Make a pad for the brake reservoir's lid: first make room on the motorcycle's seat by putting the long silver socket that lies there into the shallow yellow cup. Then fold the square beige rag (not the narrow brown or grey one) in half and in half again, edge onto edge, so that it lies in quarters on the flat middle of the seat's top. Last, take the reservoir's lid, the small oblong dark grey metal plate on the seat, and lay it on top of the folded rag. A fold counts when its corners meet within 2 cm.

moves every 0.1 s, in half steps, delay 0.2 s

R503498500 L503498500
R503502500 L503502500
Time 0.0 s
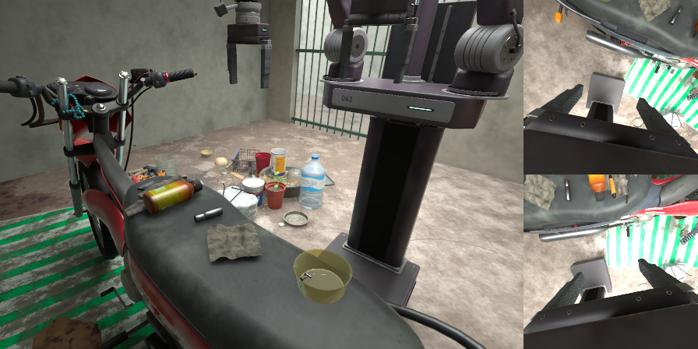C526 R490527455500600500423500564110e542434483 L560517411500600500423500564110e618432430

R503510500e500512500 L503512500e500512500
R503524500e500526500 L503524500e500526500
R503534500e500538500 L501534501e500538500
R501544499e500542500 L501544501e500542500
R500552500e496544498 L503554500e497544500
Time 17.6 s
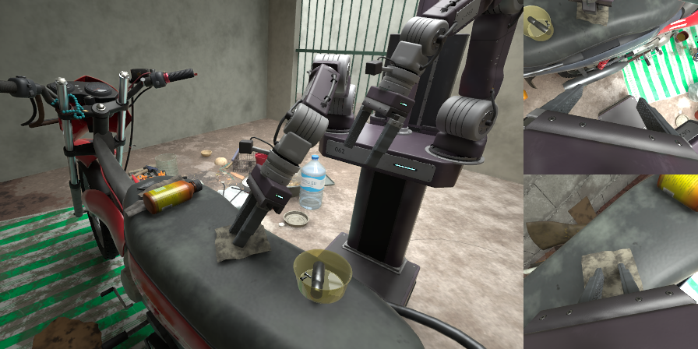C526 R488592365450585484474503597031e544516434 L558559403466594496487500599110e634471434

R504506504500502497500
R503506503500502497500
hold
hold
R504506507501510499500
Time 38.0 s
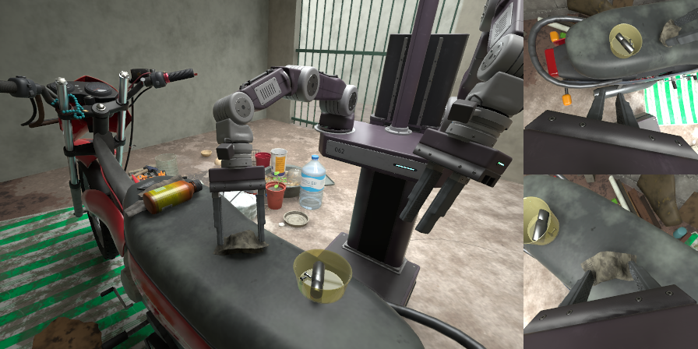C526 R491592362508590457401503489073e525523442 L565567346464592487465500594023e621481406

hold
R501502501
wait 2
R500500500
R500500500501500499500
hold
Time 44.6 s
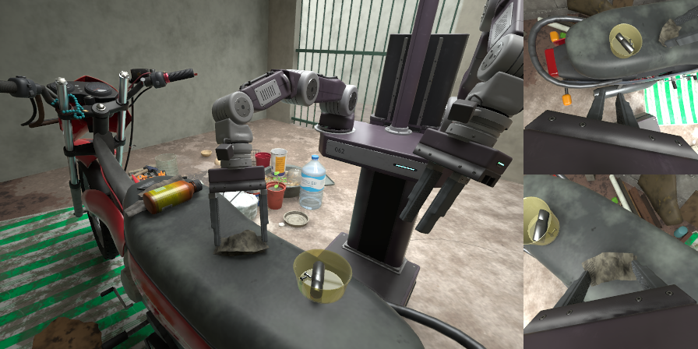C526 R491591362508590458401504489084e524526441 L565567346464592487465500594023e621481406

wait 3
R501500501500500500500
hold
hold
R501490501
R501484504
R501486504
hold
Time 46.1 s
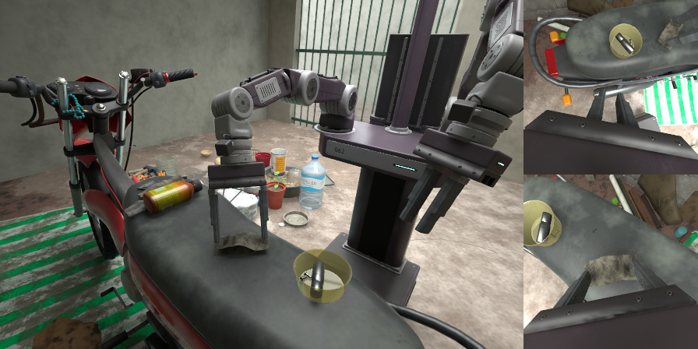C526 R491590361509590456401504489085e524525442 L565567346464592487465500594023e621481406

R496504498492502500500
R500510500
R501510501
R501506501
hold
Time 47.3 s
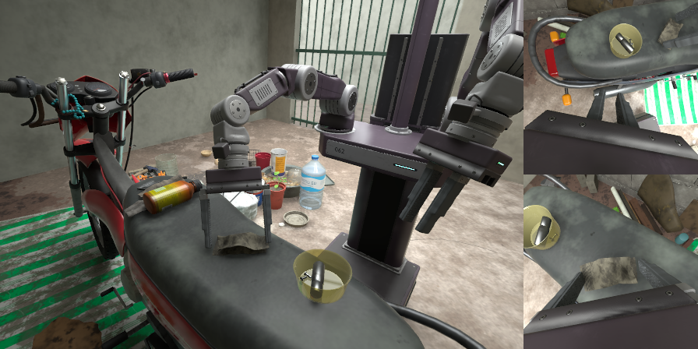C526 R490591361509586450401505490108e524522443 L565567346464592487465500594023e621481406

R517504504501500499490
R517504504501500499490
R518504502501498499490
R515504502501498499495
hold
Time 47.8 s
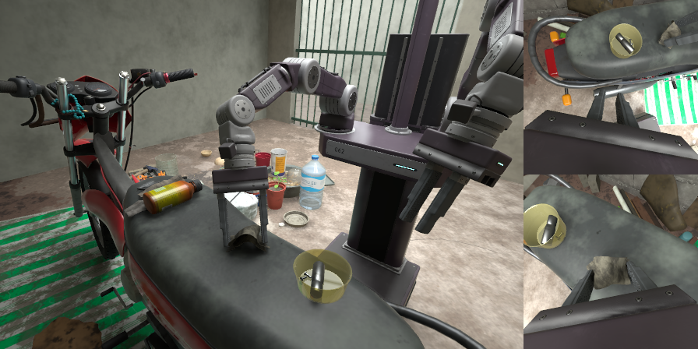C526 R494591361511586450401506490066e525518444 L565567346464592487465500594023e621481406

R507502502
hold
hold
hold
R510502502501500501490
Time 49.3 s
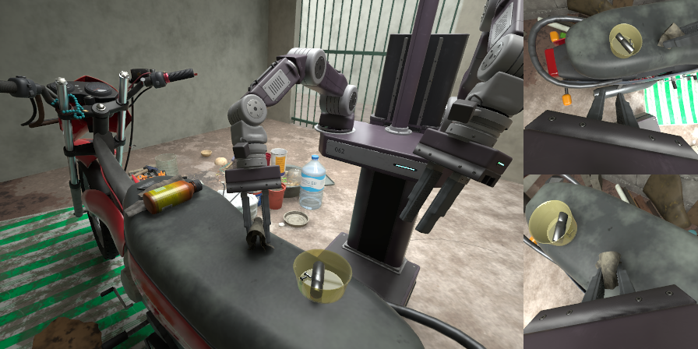C526 R500591362511586451401507490024e529512444 L565567346464592487465500594023e621481406

R511502503501498501490
R513502502500500500493
R514502504500500500493
R511502503500500500493
hold
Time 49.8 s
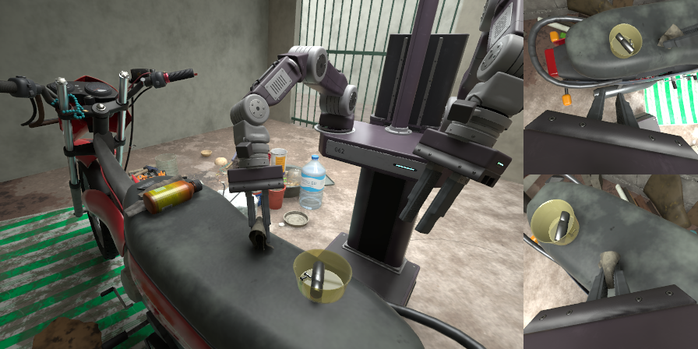C526 R502591362511586451401507490013e529511444 L565567346464592487465500594023e621481406

hold
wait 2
R496496501501502510500
R489492502502504520500
R480486502501508528500
R476482503501510534500
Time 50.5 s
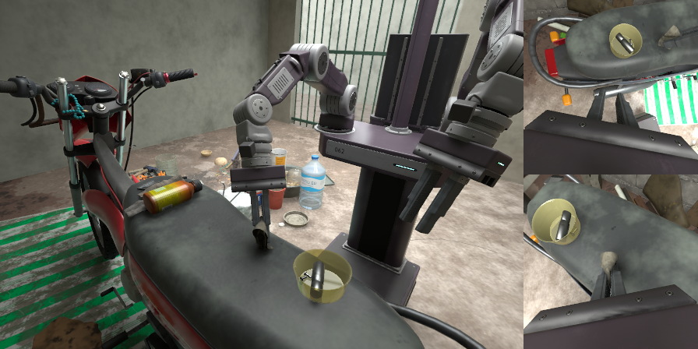C526 R502591362506587451400502491005e532508445 L565567346464592487465500594023e621481406

R474482504500510535500
R471484504500510535500
R469488504501510537500
R467488503501510537500
R467492503500510535500
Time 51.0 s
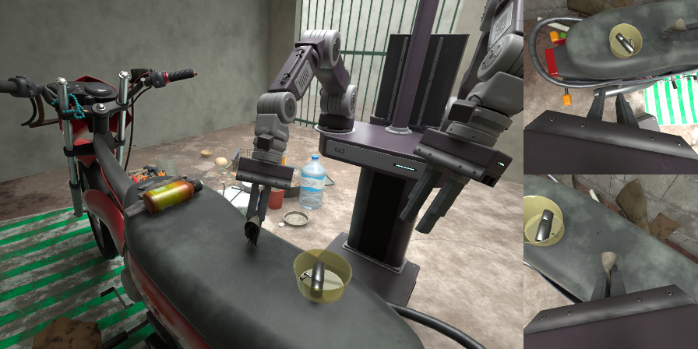C526 R495587362475584452404472499005e540501445 L565567346464592487465500594023e621481406

R464494502500510535500
R460498504501510537500
R460500504501510537500
R459498502501510537500
R462498502500510535500
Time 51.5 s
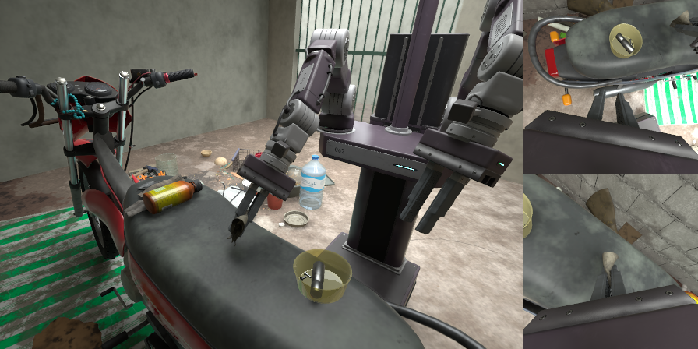C526 R486586363449573455417445506005e543502443 L565567346464592487465500594023e621481406

R470500503498508531500
R483504502500506524500
R497510500499504514500
R506516500
R503506503
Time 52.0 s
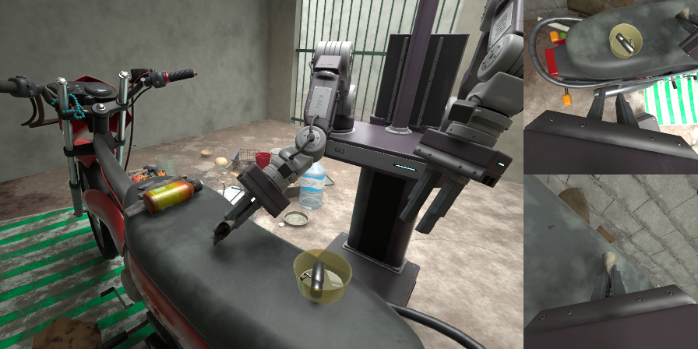C526 R478587363427555460436424511005e545510436 L565567346464592487465500594023e621481406

R493492504500500500517
R488482505
R491484505500500500535
R514488501
R539494495
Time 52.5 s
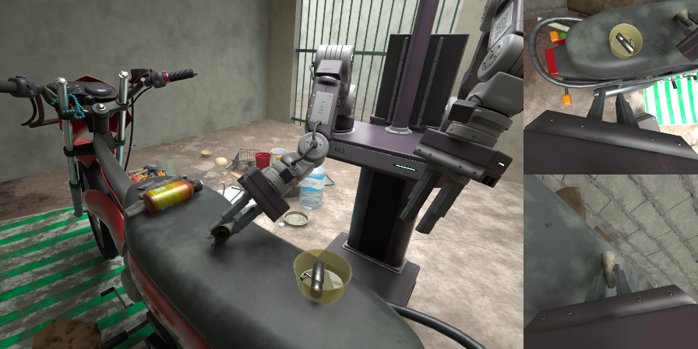C526 R477587363426554460437423511036e545509437 L565567346464592487465500594023e621481406

R551496494
R554498494
R551498494
R544496495
R527496497
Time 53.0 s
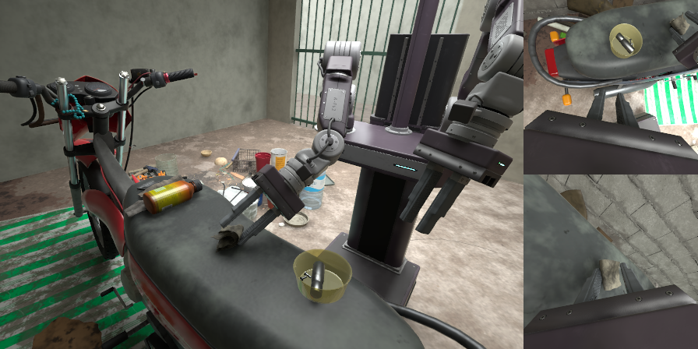C526 R488586361426554460437423511040e552508436 L566567346464592487465500594023e621481406

R508498500
hold
hold
hold
hold
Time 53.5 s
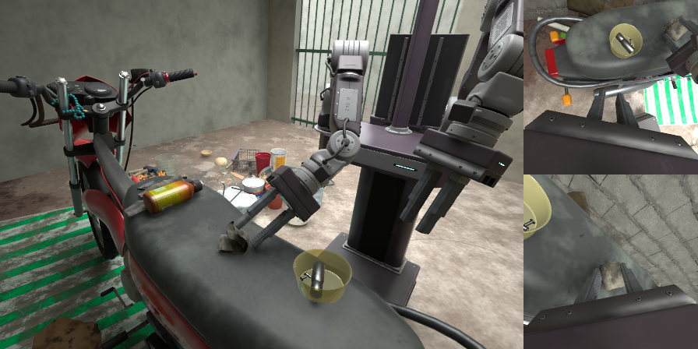C526 R493586360426554460437423511040e554507435 L565567346464592487465500594023e621481406

R499498501
hold
hold
hold
hold
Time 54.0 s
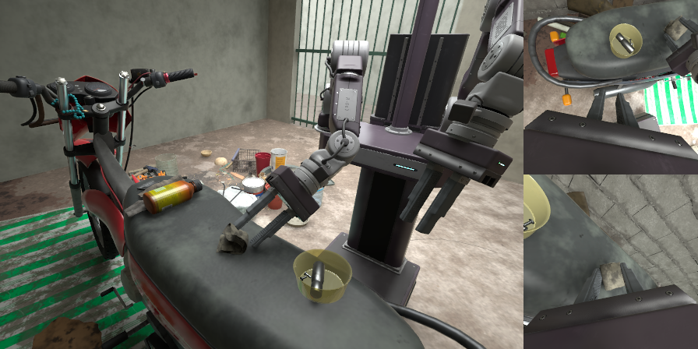C526 R493586360426554460437423511040e554508435 L566567346464592487465500594023e621481406

hold
hold
hold
hold
R501480501498498489500
R503466500497496476460
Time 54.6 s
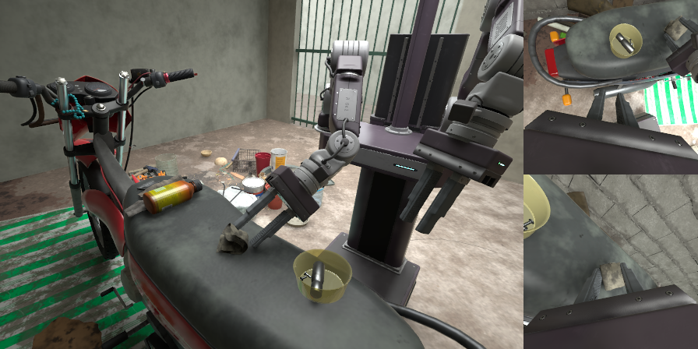C526 R493586360426554460437423511040e554508435 L566567346464592487465500594023e621481406

R506474500497496467500
R504490499496494463500
R502498496495492461500
R500500497495492461500
R502498496495494461500
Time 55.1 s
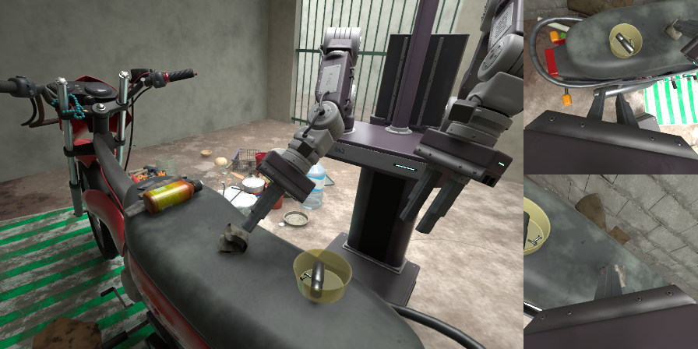C526 R494581360444570456420441510000e550501441 L566567346464592487465500594023e621481406

R502498496495494461500
R503500497496492460500
R504500496496492460500
R506500495494492460500
R504500496494492460500
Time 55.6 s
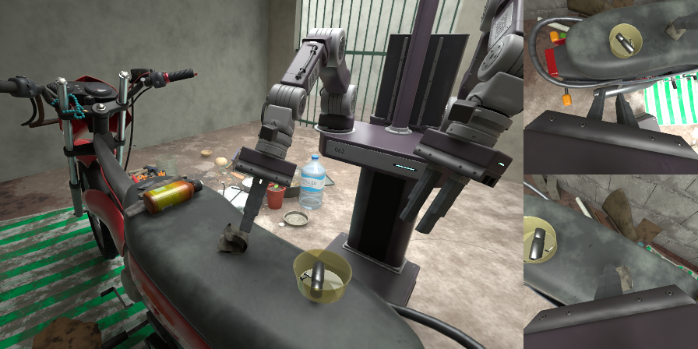C526 R493581358477583450403477507000e538502445 L565567346464592487465500594023e621481406

R504502496495492464500
R502504496496494471500
R496516498497496484500
R489526502
R486528502
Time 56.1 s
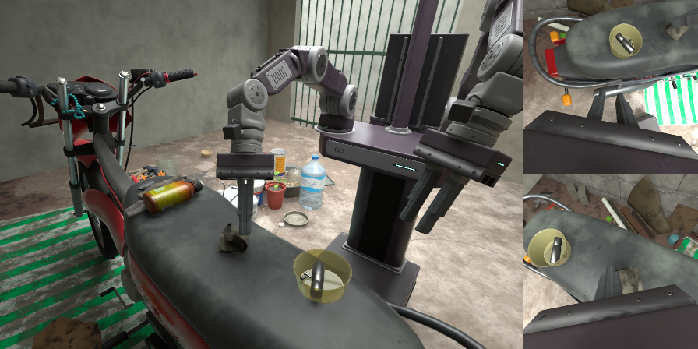C526 R493583357503584446400504501000e528513444 L565567346464592487465500594023e621481406

R486524502500500500500
R486522502
R489518502
R494510503
hold
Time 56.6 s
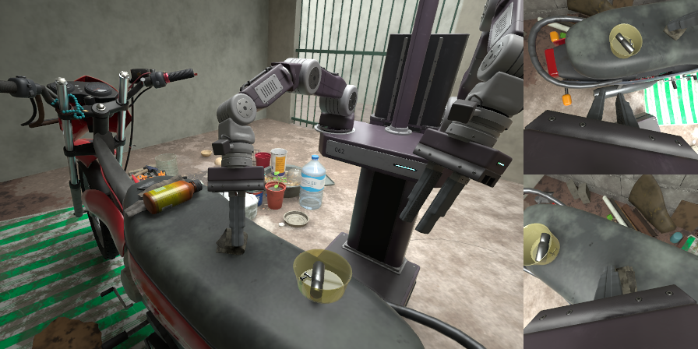C526 R489590357504584446400505501000e525519443 L565567346464592487465500594023e621481406

hold
hold
R500492503497502497500
R497484503495502494513
R493484504492504491500
R490488507489506485524
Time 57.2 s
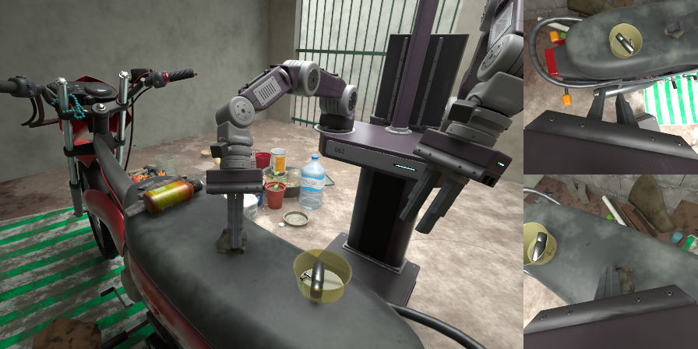C526 R489590357504584445400506502000e525519443 L565567346464592487465500594023e621481406

R487490506487506482500
R487492506485504484510
R490496504488504487500
R493500504491504490500
R497504503495502494500
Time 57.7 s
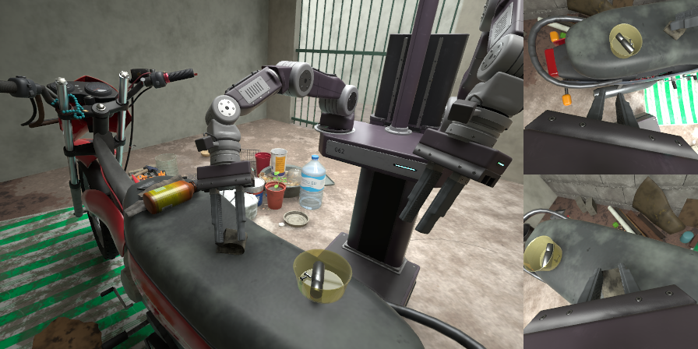C526 R486587358512577437402519505034e520521447 L565567346464592487465500594023e621481406

R497508503
R500508503
R501506501
R501504501
hold
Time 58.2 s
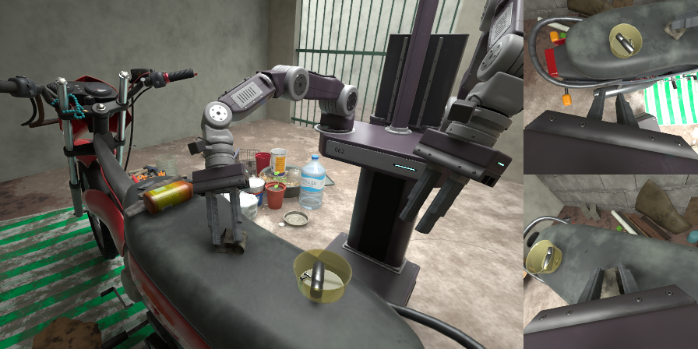C526 R484589358514573434403524506034e518523448 L565567346464592487465500594023e621481406

hold
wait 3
R503500500
R504500499
R506500497
R506500495
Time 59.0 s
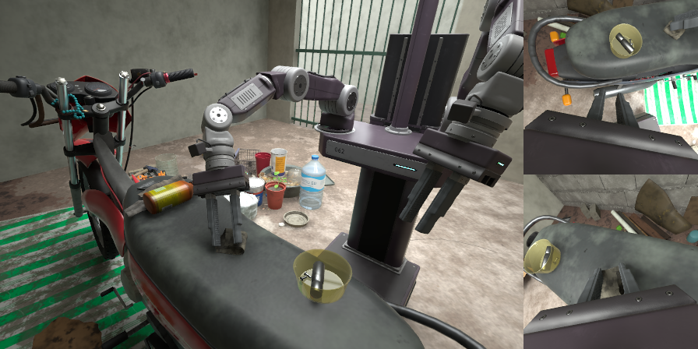C526 R485590358514574434403524506034e518524447 L565567346464592487465500594023e621481406

R507498493
R509498495
R507498496
hold
hold
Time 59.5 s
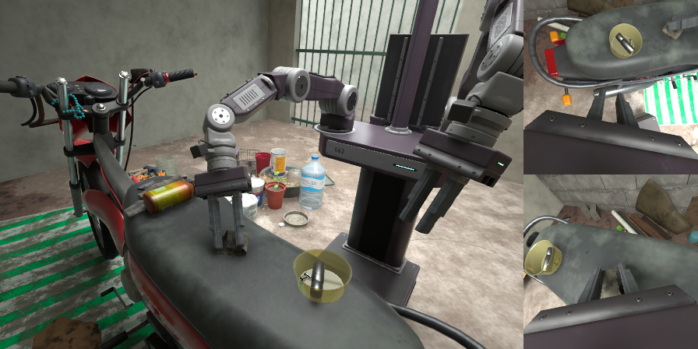C526 R486590356514574434403524506034e519524447 L565567346464592487465500594023e621481406

hold
R504498502500500500504
R506496500501500501509
R507498502500500503500
R507500502500500506500
R506500500501500510500
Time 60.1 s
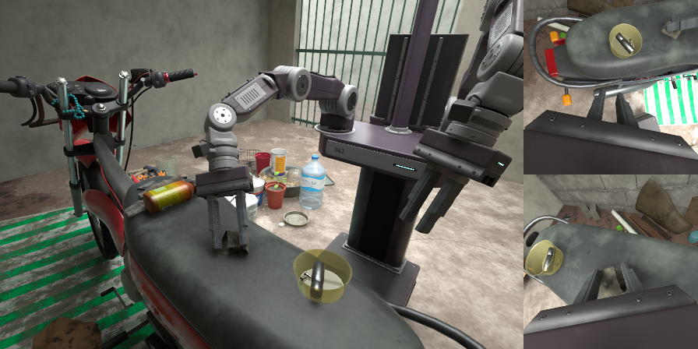C526 R487590356514574434403523506043e520523446 L565567346464592487465500594023e621481406

R504502502502500514495
R503502503501502516500
R500502503501500513490
R499500501500500508500
R496502501500500506497
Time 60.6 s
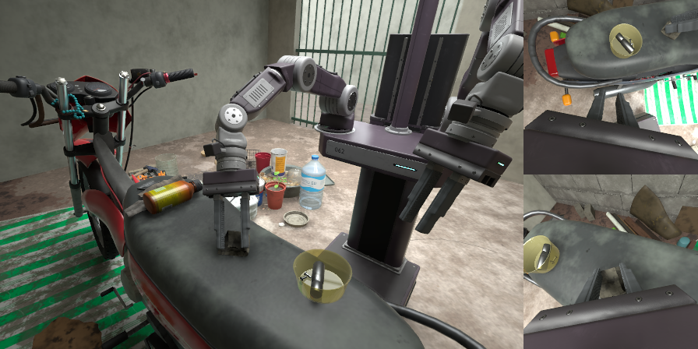C526 R488590356505575434401512506033e523517446 L565567346464592487465500594023e621481406

R497500503501500504500
R497500503501500504500
R499500501
hold
hold
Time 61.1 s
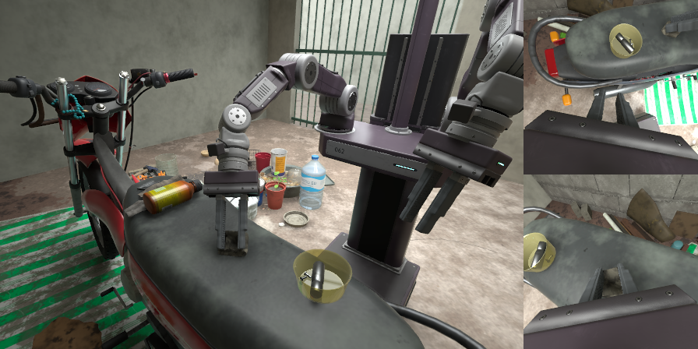C526 R487591356502576435400507506030e524516446 L565567346464592487465500594023e621481406

R501500501501502510503
R501498501501502516500
R503498503501500513500
R501498501501500504497
R501488504503500500500
R501472507504498499500
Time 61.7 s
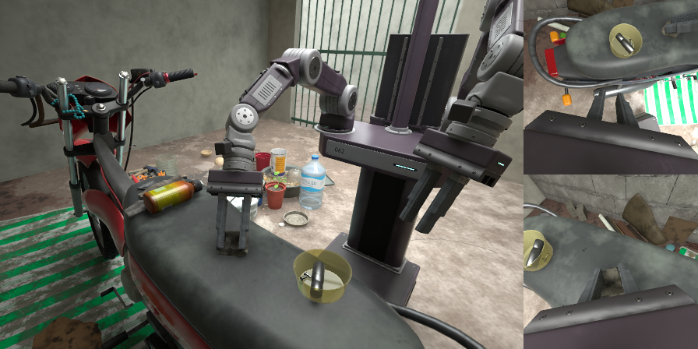C526 R487590356495576435400500507033e526512446 L565567346464592487465500594023e621481406

R502462514511496498500
R503464524520496495500
R501470526522496494500
R500478521519496494500
R499488514511498498503
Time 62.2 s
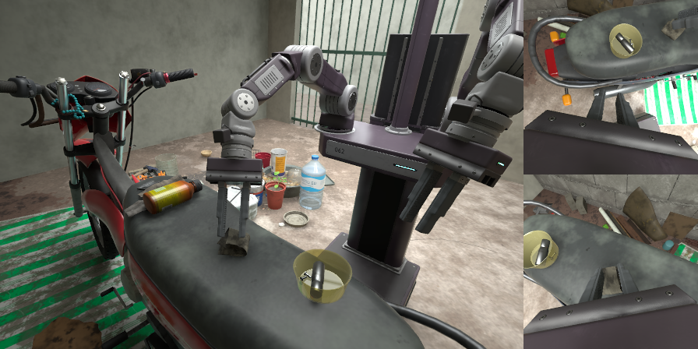C526 R487583360499582443400501504030e526511446 L565567346464592487465500594023e621481406

R501496507
R503496503500500500500
hold
R501498501
hold
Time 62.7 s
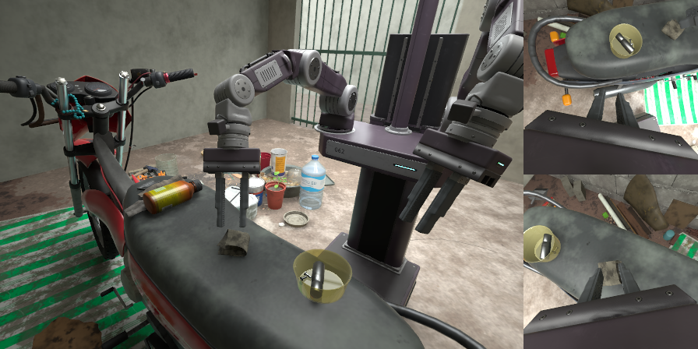C526 R487581362501586449400503503033e526513446 L565567346464592487465500594023e621481406

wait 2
R510506508501504504488
R516516515504508507500
R513522515505512506500
R507522510506512503500
R500524508504510499500
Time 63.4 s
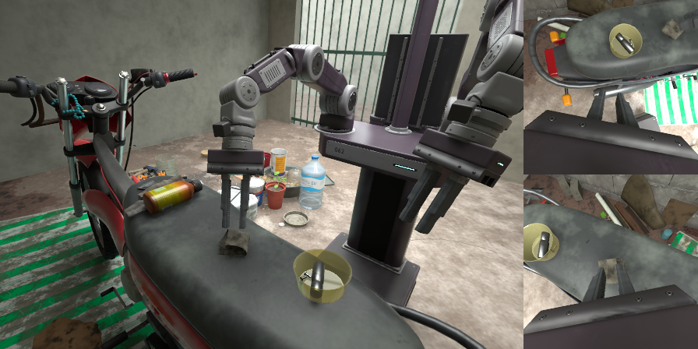C526 R489584363496587451400500507021e529508446 L565567346464592487465500594023e621481406

R497522506500510494500
R497518506499516490500
R495514507498522489500
R497510508498524489500
R498506507498522491500
